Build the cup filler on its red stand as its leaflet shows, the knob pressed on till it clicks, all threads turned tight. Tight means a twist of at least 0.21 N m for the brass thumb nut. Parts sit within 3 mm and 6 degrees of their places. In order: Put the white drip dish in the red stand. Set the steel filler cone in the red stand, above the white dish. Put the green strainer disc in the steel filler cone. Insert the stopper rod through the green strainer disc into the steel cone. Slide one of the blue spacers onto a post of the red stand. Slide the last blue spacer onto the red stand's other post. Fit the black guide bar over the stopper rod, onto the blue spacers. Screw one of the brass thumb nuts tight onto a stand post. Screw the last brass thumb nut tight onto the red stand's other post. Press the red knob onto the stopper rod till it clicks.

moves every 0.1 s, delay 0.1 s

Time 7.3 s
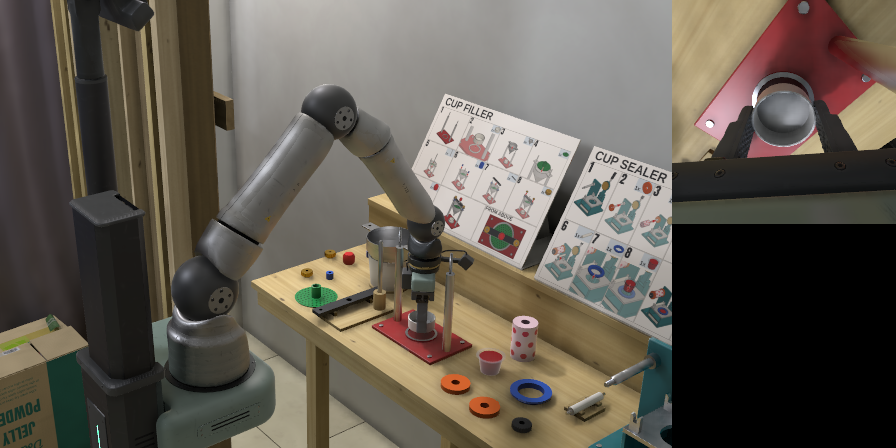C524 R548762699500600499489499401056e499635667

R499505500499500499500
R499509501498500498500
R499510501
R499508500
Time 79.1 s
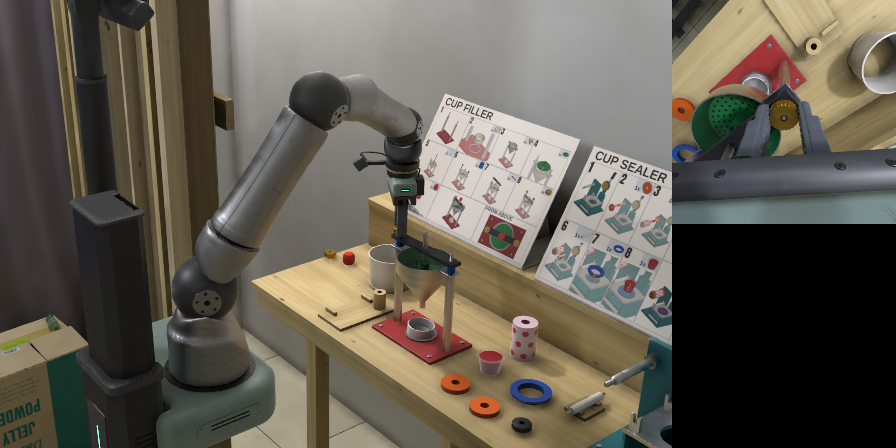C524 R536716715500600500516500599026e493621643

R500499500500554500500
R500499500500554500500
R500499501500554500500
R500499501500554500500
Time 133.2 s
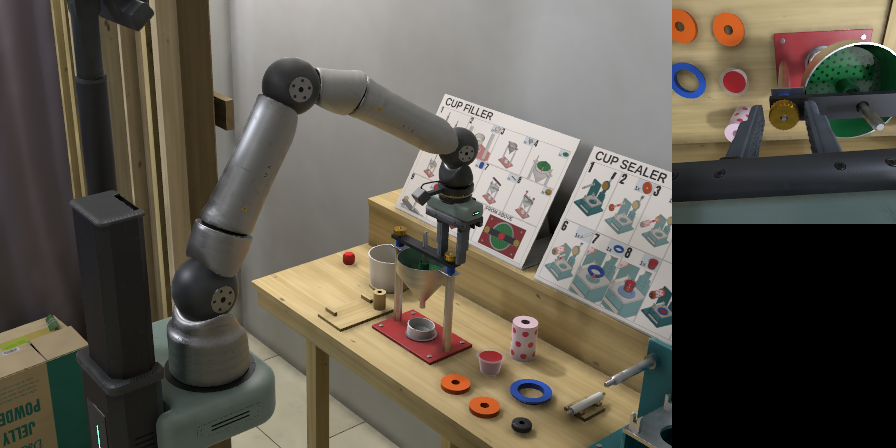C524 R560716684500600500432500573039e483619655

R500500500500448500500
R500500500500446500500
R500500500500446500500
R500500500500446500500
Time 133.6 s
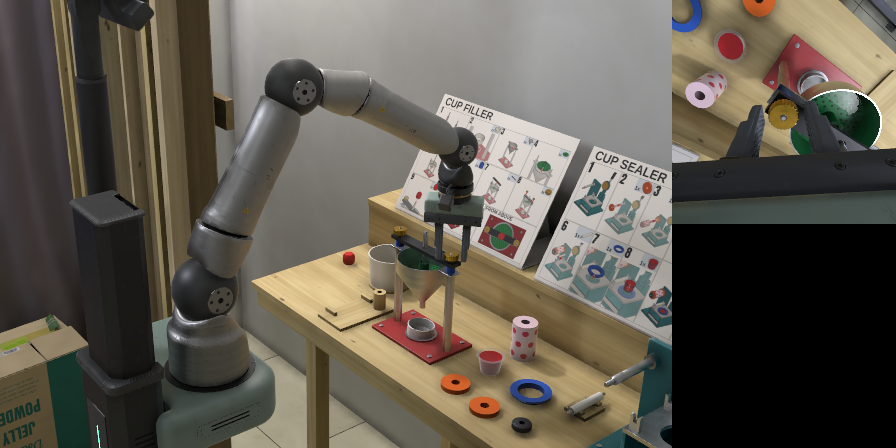C524 R560716684500600500400500502039e485619651

R500500500500446500500
R500500500500446500500
R500500500500446500500
R500499500500446500500
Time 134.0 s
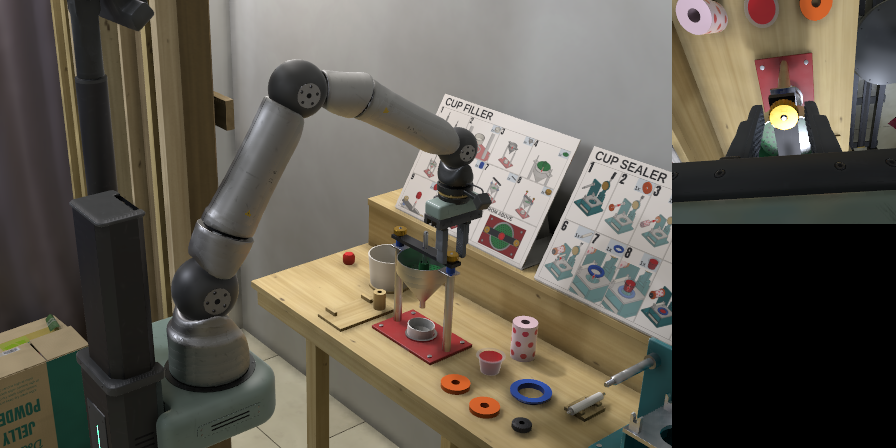C524 R560716684500600500431500427039e486618647

R500499500500446501500
R500500500500446500500
R500501500500446500500e506501489
R500500500500446500500
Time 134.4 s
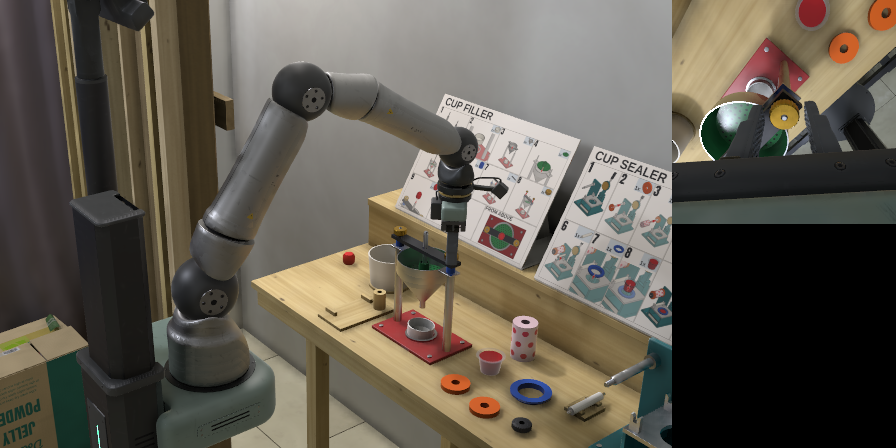C524 R559716684500600500508500400039e488619643

R501500500500446500500
R500500500500446500500
R499500500500447500500
R500500500499447500500
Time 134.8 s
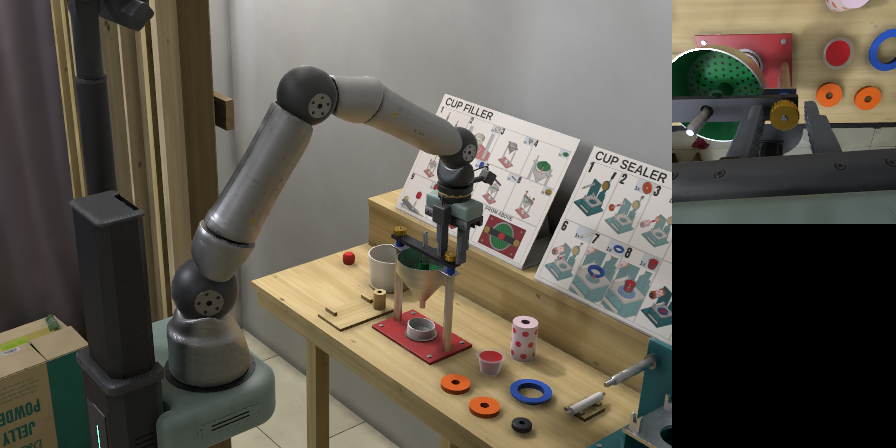C524 R560716684500600500579500439039e490619639

R500500500499446500500
R500500500500446501500
R500500500500446501500
R500500500500446500500e508503487
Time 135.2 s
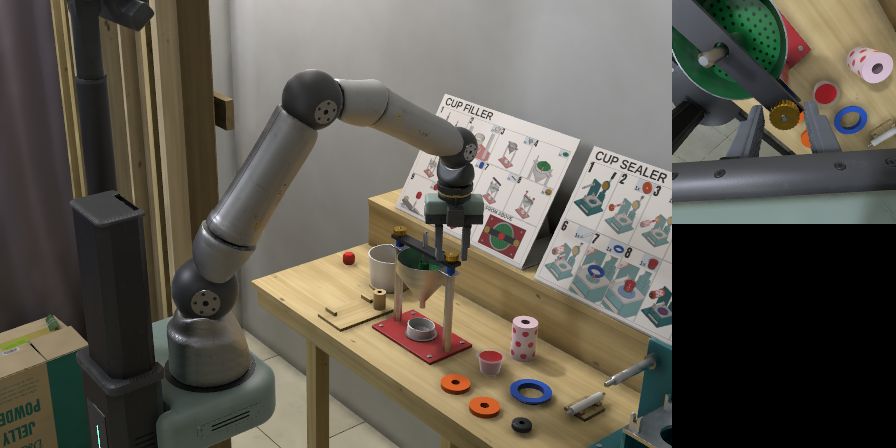C524 R559716684500600500598500518039e493620635

R500501500500446500500
R500501499500446500500
R500500500500446500500
R500500500500446500500
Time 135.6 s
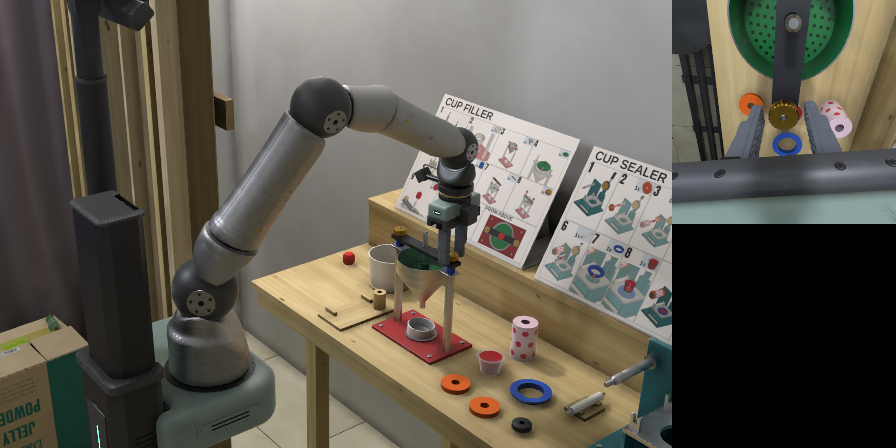C524 R560716684500600499553500585039e496622629

R500500500500446500500
R500500500500450500500
R500500500500470500500
R500500500500490501500
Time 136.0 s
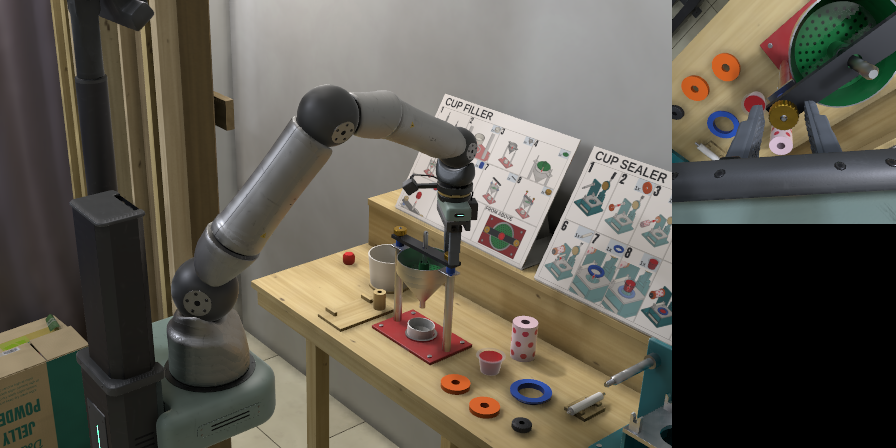C524 R560716683500600499479501598039e499624625

hold
hold
R500500500500501500461
hold
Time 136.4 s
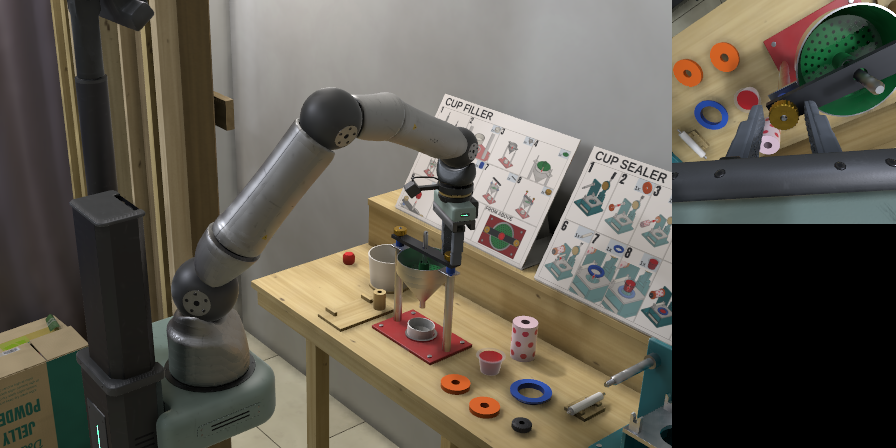C524 R559716683500600499476500597037e500624625

hold
hold
R500500500500504500500
R500500500500523499500
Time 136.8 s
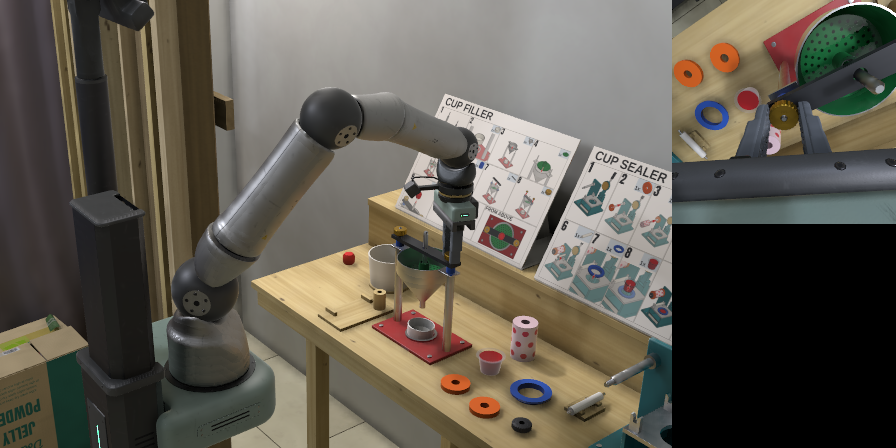C524 R559716683500600499479501598027e499624625

R500500500500543499500
R500500500500552500500
R500500500500554500500
R500500500500554500500
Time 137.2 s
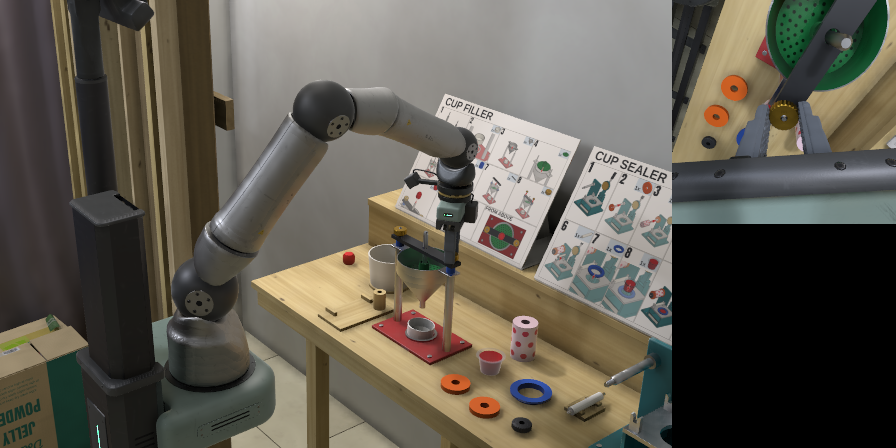C524 R559716684500600500550500586027e496621630

R500500500500554500500
R500500500500554500500
R500500500500554500500
R500500500500554500500
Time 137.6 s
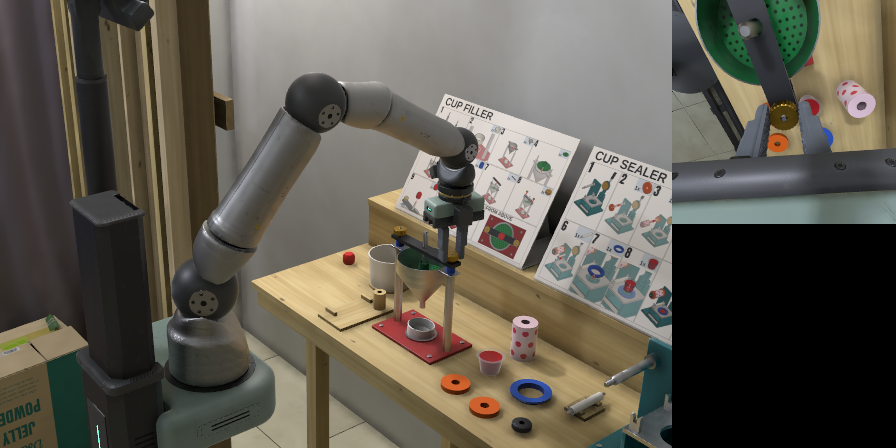C524 R560716684500600500598500521027e493620636

R500500500500554500500e495498507
R500500500500554500500
R500500500500554500500
R499500500499554500500
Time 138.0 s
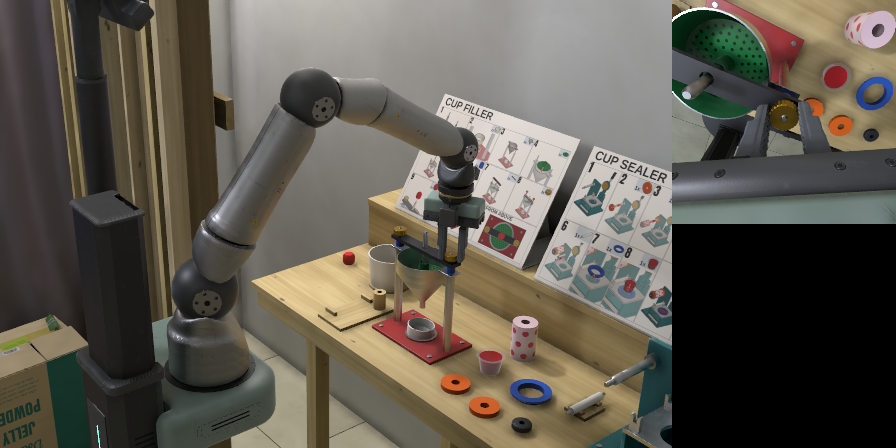C524 R560716684500600500581500441027e490619639

R499500500499554500500
R499500500500554500500
R499500500500554500500
R499500500500554500500
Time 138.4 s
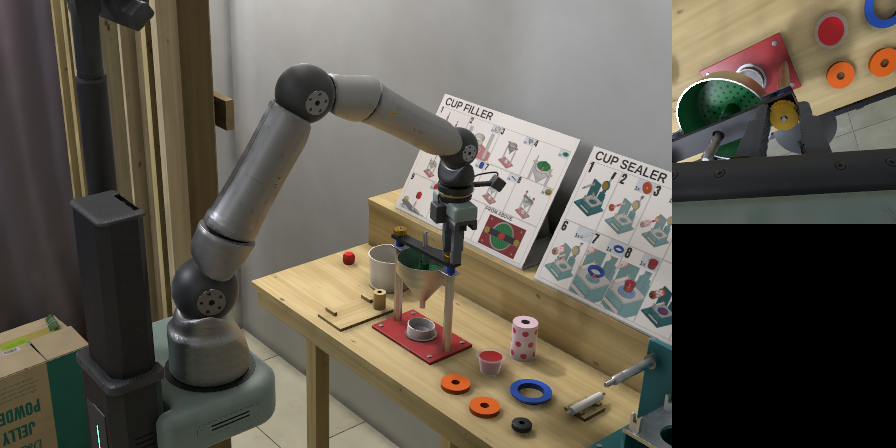C524 R560716684500600500510500401027e488619644

R499500500500554500500
R499500500500553500500
R499500500500554500500
R499500501500554500500
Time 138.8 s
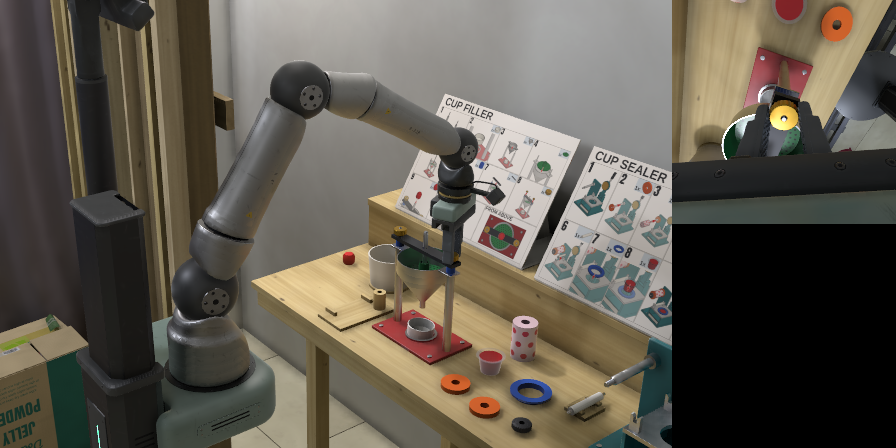C524 R560716683500600500433500426027e486618648

R499500501500554500500e497500506
R499500501500554500500
R499500501500554500500
R500500501500554500500
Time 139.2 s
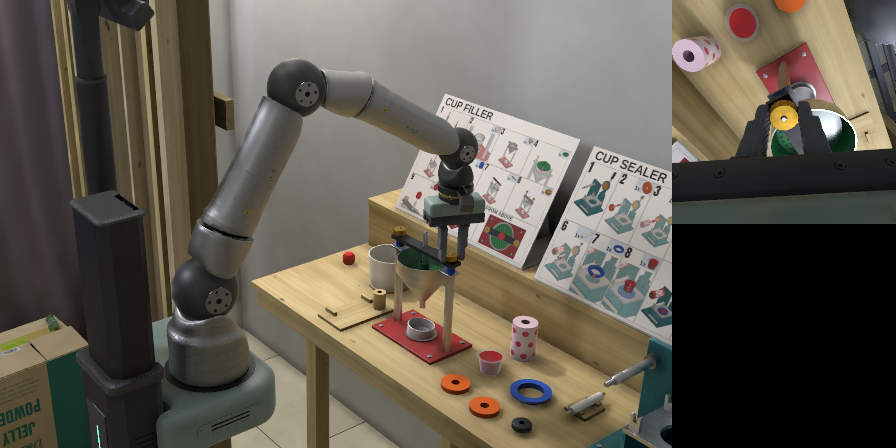C524 R560716683500600500400500500027e484619651

R500500501500554500500
R500500501500554500500
R500500501500550500500
R500500501500530500500
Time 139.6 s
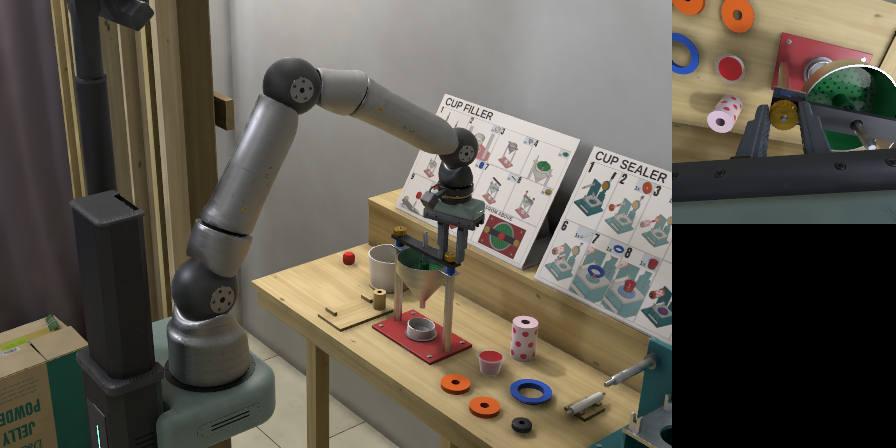C524 R559716683500600500431500572027e483619656

R500500501500510500500
hold
hold
R500500501500499500512
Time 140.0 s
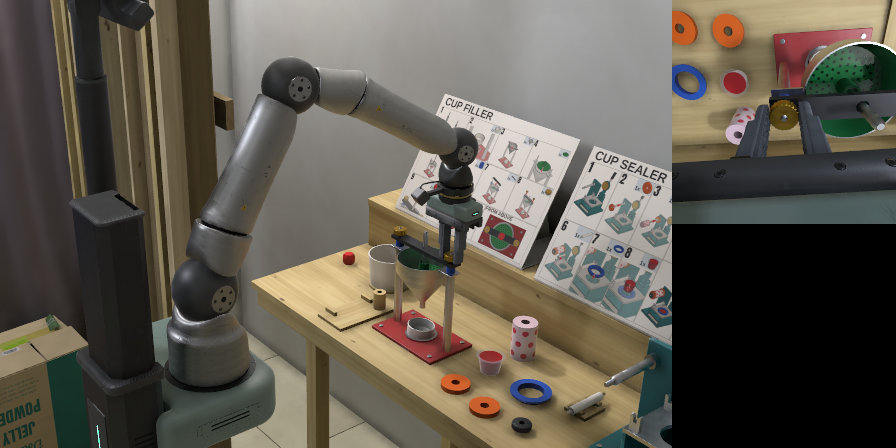C524 R559716683500600500438500579027e482619656

hold
hold
hold
R500500499500496500500
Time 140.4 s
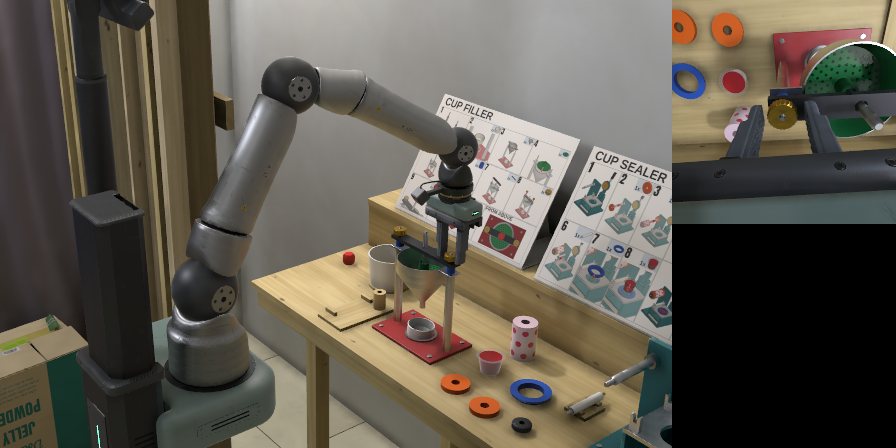C524 R559716684500600500438500578039e482619656

R500500499500479500500
R500500500500460500500
R500500501500451500500
R500500500500450500500
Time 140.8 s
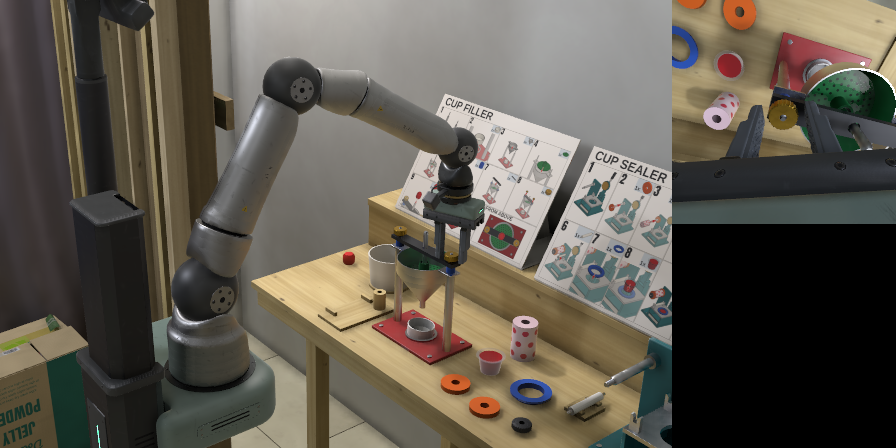C524 R559716684500600500407500537039e483619654

R500500500500450500500
R500500500500450500500
R500500500500450500500
R500500500500450500500e506500488
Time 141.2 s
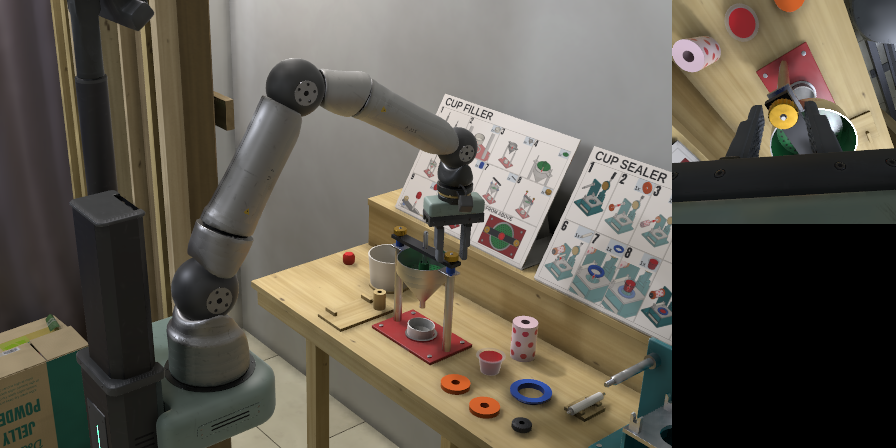C524 R559716684500600500408500461039e485618650

R500500500500450500500
R501500499500450500500
R500500500500450501500
R500500500500450501500
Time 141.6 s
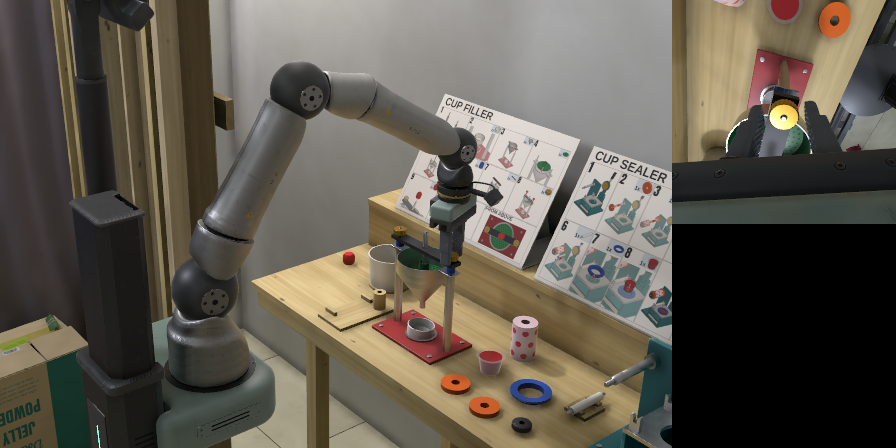C524 R559716684500600500461500408039e487619645

R500500500500450500500
R500500500500450500500
R500500500500450500500
R500500500500450500500
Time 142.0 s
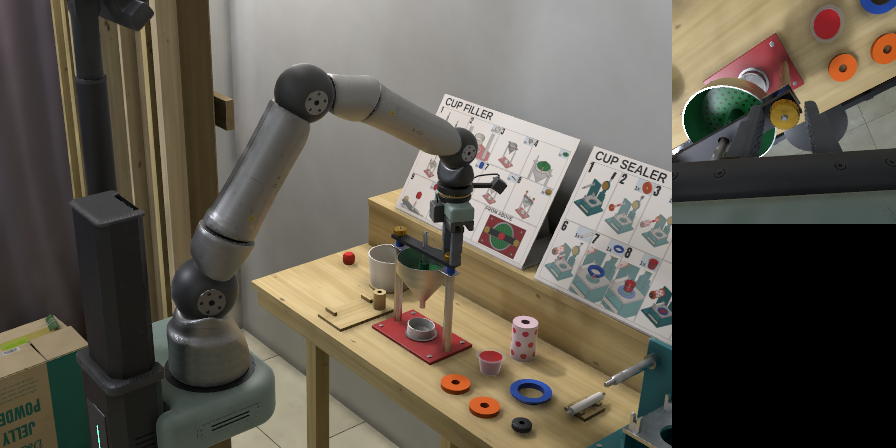C524 R560716684500600500537500407039e489619642

R499500500500450500500
R500500500500450500500
R500500500500450500500
R500500500500450500500
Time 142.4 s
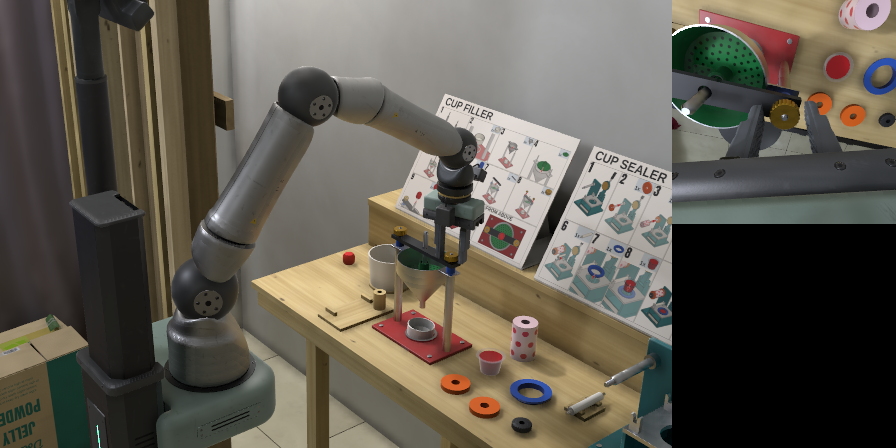C524 R559716684500600500592500460039e491619638

R500500500500450500500
R500500500500450500500
R500500500499450500500e508503488
R500500500500450500500
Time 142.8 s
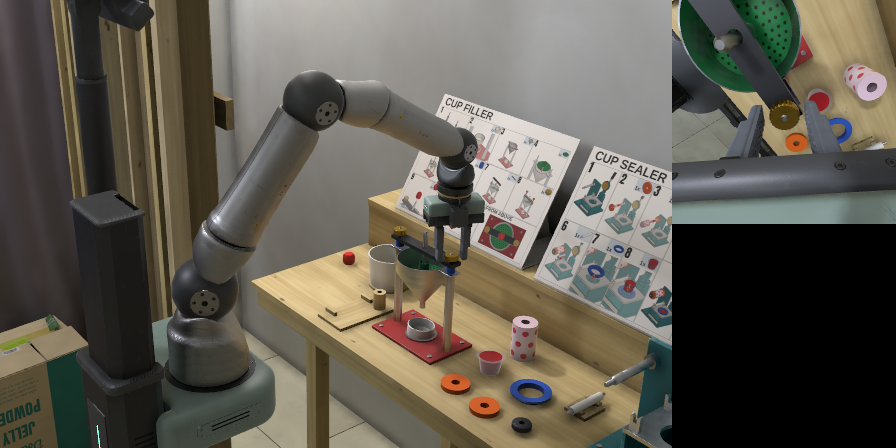C524 R559716684500600500593500536039e493620634

R501501500500451500500
R500500500500451500500
R500500500500450500500
R500500499500453500500
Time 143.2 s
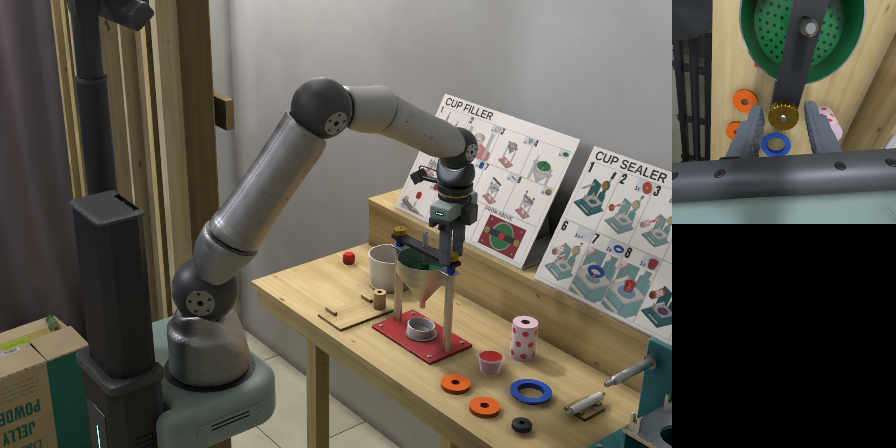C524 R560716684500600500542500591039e496622629

R500500500500471500500
hold
hold
hold
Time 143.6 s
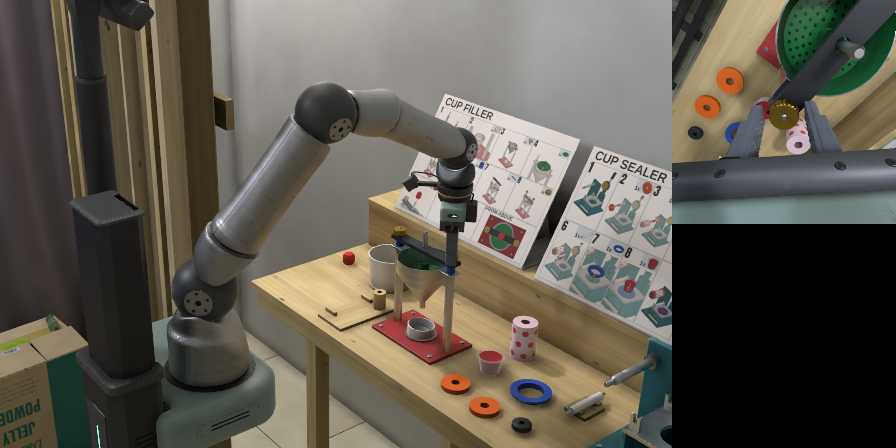C524 R560716683500600500518500598039e497622628

R500500500500500500461
hold
hold
hold
R500500500500512500500
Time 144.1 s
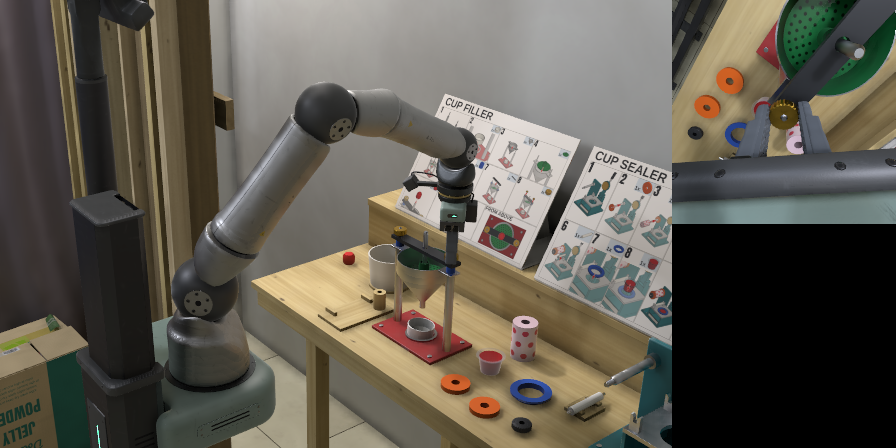C524 R560716683500600500517500598027e497622628

R500500500500534500500
R500500500500548500500
R500500500500552500500
R500500500500552500500
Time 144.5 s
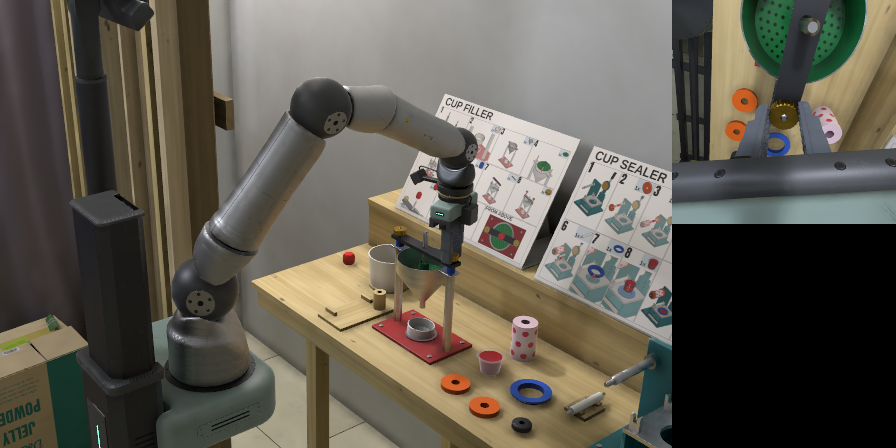C524 R560716684500600500573500568027e495621632

R500500500500552500500
R500500500500553500500
R500500500500553500500
R500500500500552500500
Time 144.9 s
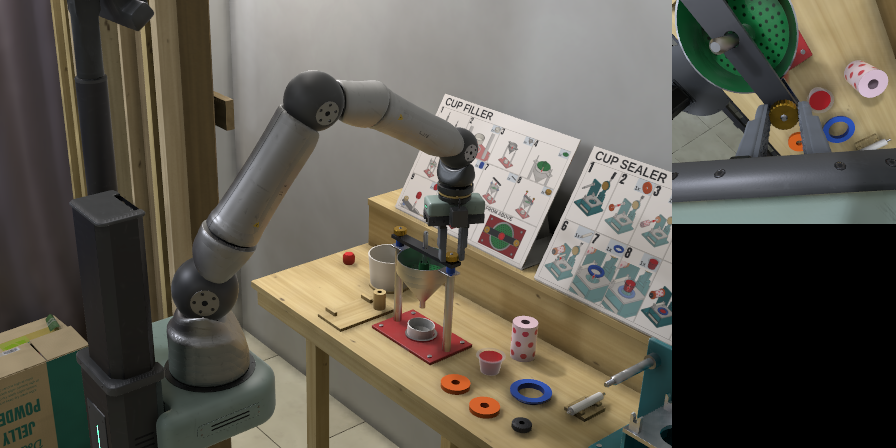C524 R560716684500600500600500493027e492620637

R500500500500552500500
R500500500500552500500
R500500500500552500500
R500500500500553500500
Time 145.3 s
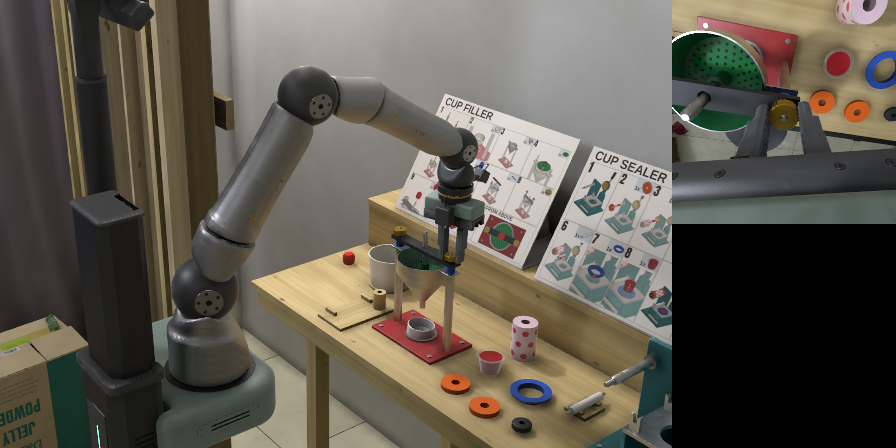C524 R560716684500600500564500423027e489619641

R500500500500553500500e497500506
R500500500500552500500
R500500500500552500500
R500500500500553500500
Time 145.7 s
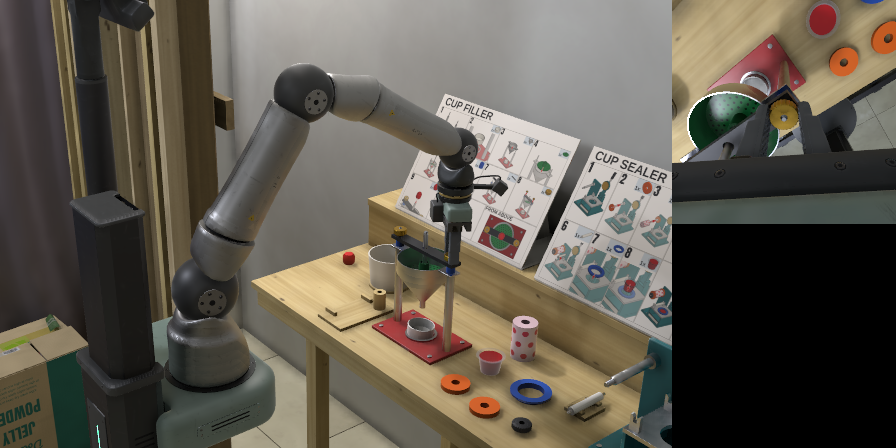C524 R560716683500600500488500401027e488619644

R500500500500553500500
R500500500500552500500
R500500500500552500500
R500500500500553500500
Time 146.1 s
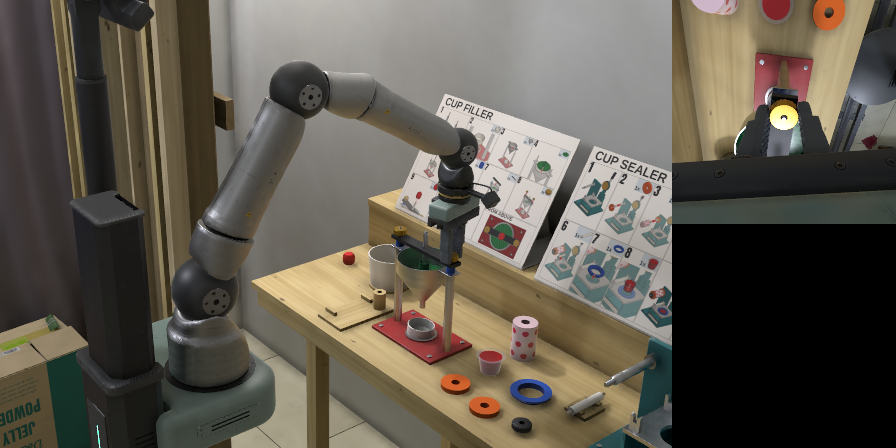C524 R560716683500600500420500440027e486619648

R500500500500553500500
R500500500500540500500
R500500500500519500500
R500500500
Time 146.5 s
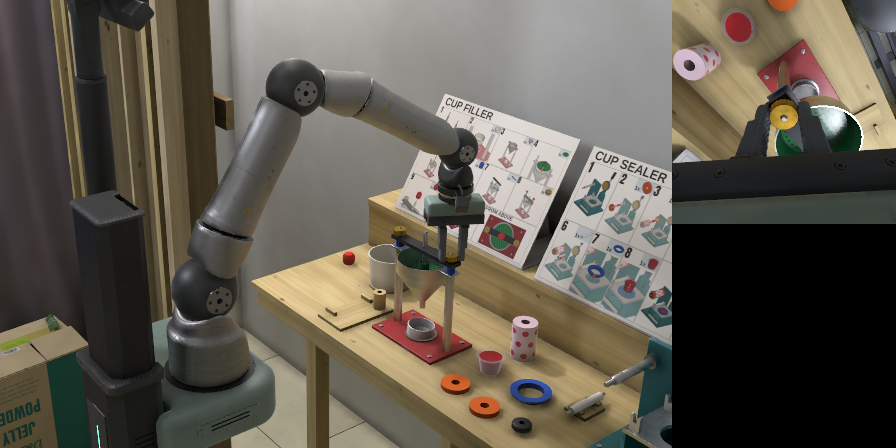C524 R560716684500600500400500493027e484619651

hold
hold
R500500500500523500500
R500500500500546500500
R500500501500554500500
